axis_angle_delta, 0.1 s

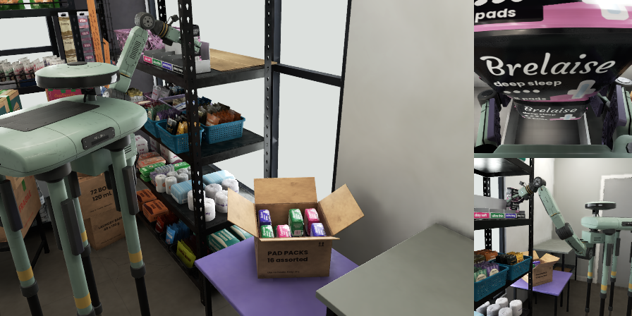R 807 30 1403, 76 -42 -49, -48 -87 0, 86. Base. Camera -734 -1011 1641, 81 43 -40, 46 -89 -2

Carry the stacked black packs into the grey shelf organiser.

position: 1.7 -0.9 -1.7; rotation: 0.49 0.87 -0.01 1.9; gripper: 8.5
base: 0.0 0.0 0.0
